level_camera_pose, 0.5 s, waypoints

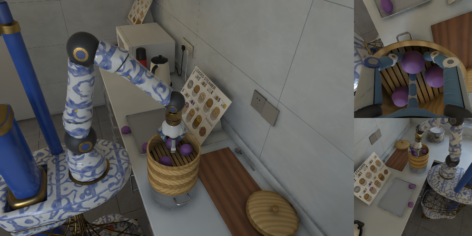R 0 730 760, -2 97 22, 90 11 -43, 50, tips 0 -34 146, 29 16 146, -28 16 146. Base. Camera 968, 2 62 79, 100 -3 0
R500682440498597522590511457050t500500500i500500500m500500500 B500500500

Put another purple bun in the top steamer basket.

R500677439498597522590511458053t500499500i501501500m498501500
